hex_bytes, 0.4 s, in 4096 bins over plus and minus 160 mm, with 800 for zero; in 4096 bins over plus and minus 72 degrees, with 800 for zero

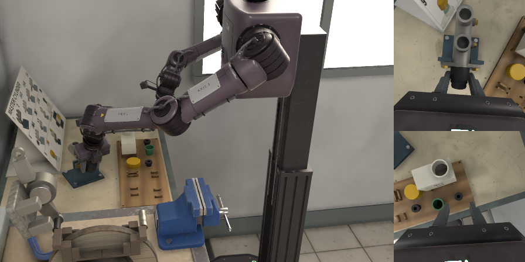R -150 976 1762, -33 94 2, 6 1 100, 45. L -350 996 1483, -21 93 31, 82 0 57, 41. Base. Camera 1880, 1 49 87, 100 -2 0

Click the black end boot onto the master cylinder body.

7F27EC9A38067FE7F396481A8037FB7FE8067FD7E5800800800
